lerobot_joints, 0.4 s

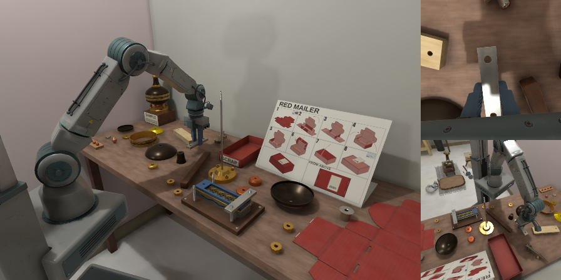R joints 43 37 22 92 -16 55 5, 547 -254 53, -1 0 -100, -35 -94 0, 24. Torso joints 375. Base. Camera -451 -653 528, 87 29 -40, 31 -95 -3
{"j1.pos": 42.8, "j2.pos": 36.6, "j3.pos": 21.9, "j4.pos": 92.0, "j5.pos": -15.9, "j6.pos": 55.0, "j7.pos": 4.8, "grip.pos": 22, "t1.pos": 375.4, "forward.pos": 0.0, "left.pos": 0.0, "turn_left.pos": 0.0}

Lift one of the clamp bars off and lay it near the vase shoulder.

{"j1.pos": 42.7, "j2.pos": 39.9, "j3.pos": 21.5, "j4.pos": 93.7, "j5.pos": -17.9, "j6.pos": 50.3, "j7.pos": 5.9, "grip.pos": 0, "t1.pos": 375.8, "forward.pos": 0.0, "left.pos": 0.0, "turn_left.pos": 0.0}
